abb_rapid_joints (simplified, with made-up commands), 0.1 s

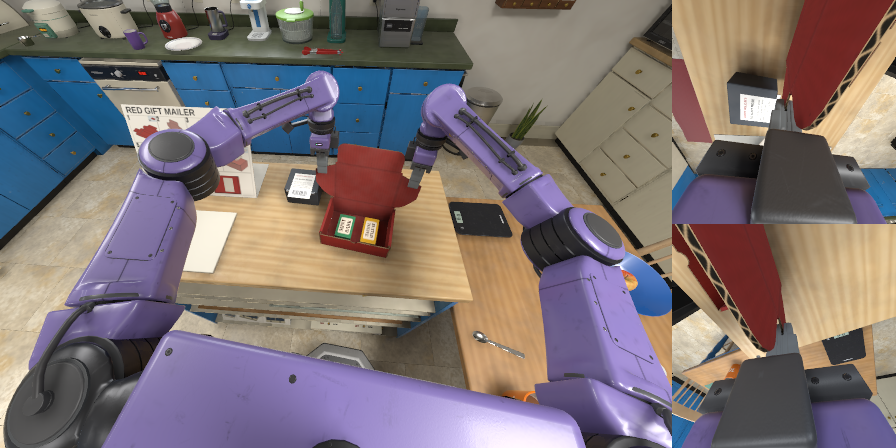R joints 84 19 106 60 -52 -130 8, 609 -128 191, -8 0 -100, 98 -19 -8, 2. L joints 100 17 75 53 -37 -111 -16, 626 143 188, -9 1 -100, -99 -7 9, 2. Torso joints 831. Base. Head 10 56. Camera 119 12 655, 55 10 -83, 17 -98 0
T_ROB_R: MoveAbsJ [84.4,19.3,106.2,60.2,-51.6,-130.0,7.7], v10, fine, tool0;
T_ROB_R: g_MoveTo 1.9;
T_ROB_L: MoveAbsJ [99.8,17.0,75.4,52.5,-36.8,-111.1,-16.2], v10, fine, tool0;
T_ROB_L: g_MoveTo 1.9;
Set_torso [831.1];
Set_base [0.0,0.0,0.0];
Set_head [10.0,55.9];

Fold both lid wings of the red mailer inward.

T_ROB_R: MoveAbsJ [85.8,25.3,101.4,73.1,-53.1,-122.4,35.7], v600, fine, tool0;
T_ROB_R: g_MoveTo 0.0;
T_ROB_L: MoveAbsJ [104.1,22.9,71.1,67.2,-40.1,-102.1,12.2], v600, fine, tool0;
T_ROB_L: g_MoveTo 0.0;
Set_base [-0.1,0.0,0.0];
